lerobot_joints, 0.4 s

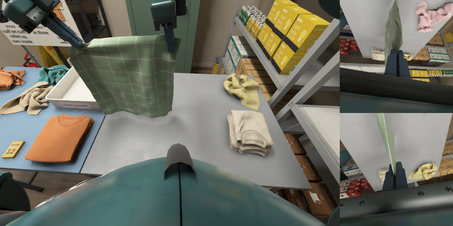R joints 116 1 -96 68 106 -100 -26, 490 19 1168, 12 -15 -98, 99 3 12, 2. L joints 119 62 -103 87 127 -84 -67, 492 289 1173, 12 -51 -85, 99 -1 14, 2. Torso joints 428. Base. Head 3 51. Camera 105 4 1350, 63 3 -78, 5 -100 0
{"right_j1.pos": 115.8, "right_j2.pos": 1.3, "right_j3.pos": -95.6, "right_j4.pos": 68.2, "right_j5.pos": 105.6, "right_j6.pos": -100.2, "right_j7.pos": -25.8, "right_grip.pos": 2, "left_j1.pos": 118.9, "left_j2.pos": 62.4, "left_j3.pos": -103.1, "left_j4.pos": 86.5, "left_j5.pos": 126.9, "left_j6.pos": -83.7, "left_j7.pos": -66.9, "left_grip.pos": 2, "t1.pos": 428.3, "forward.pos": 0.0, "left.pos": 0.0, "turn_left.pos": 0.0, "pan.pos": 3.0, "tilt.pos": 51.1}

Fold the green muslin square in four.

{"right_j1.pos": 116.3, "right_j2.pos": -0.2, "right_j3.pos": -96.1, "right_j4.pos": 66.5, "right_j5.pos": 105.0, "right_j6.pos": -101.1, "right_j7.pos": -25.5, "right_grip.pos": 0, "left_j1.pos": 118.8, "left_j2.pos": 62.6, "left_j3.pos": -103.5, "left_j4.pos": 86.7, "left_j5.pos": 126.1, "left_j6.pos": -83.2, "left_j7.pos": -64.6, "left_grip.pos": 1, "t1.pos": 428.3, "forward.pos": 0.0, "left.pos": 0.0, "turn_left.pos": 0.0, "pan.pos": 3.0, "tilt.pos": 51.1}
